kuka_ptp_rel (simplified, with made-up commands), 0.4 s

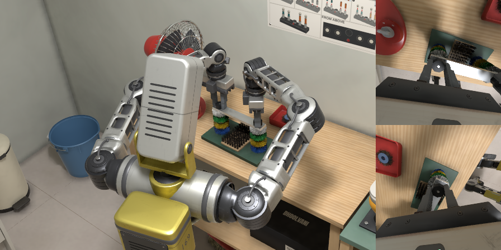R joints 112 16 -108 71 -66 87 123, 518 -74 141, 0 0 -100, -95 -30 0, 29. L joints 101 11 -91 51 97 -98 -154, 571 88 140, 0 0 -100, -25 -97 0, 29. Torso joints 237. Base. Camera -787 -562 1247, 68 40 -62, 42 -90 -11

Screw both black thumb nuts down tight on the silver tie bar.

R: PTP_REL {A1 0.30, A2 -0.09, A3 -0.53, A4 0.02, A5 0.46, A6 -0.30, A7 7.50}
R: GRIP(41.7)
L: PTP_REL {A1 -0.31, A2 -0.14, A3 0.69, A4 -0.21, A5 -0.64, A6 -0.30, A7 -8.05}
L: GRIP(41.7)
